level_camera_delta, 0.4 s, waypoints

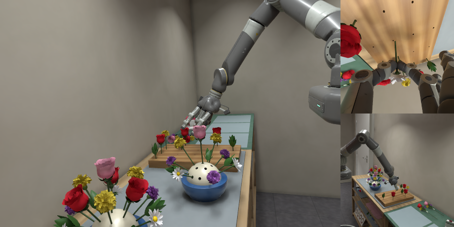R 116 275 1137, -48 88 6, -55 -24 -80, 0, tips 0 -13 175, 30 99 175, 0 8 177, -30 98 175. Base. Camera 426, -1 16 99, 100 9 0

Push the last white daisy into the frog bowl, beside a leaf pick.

R482494436472536470501t500514494i500498501m500479489r500499500 B500500500
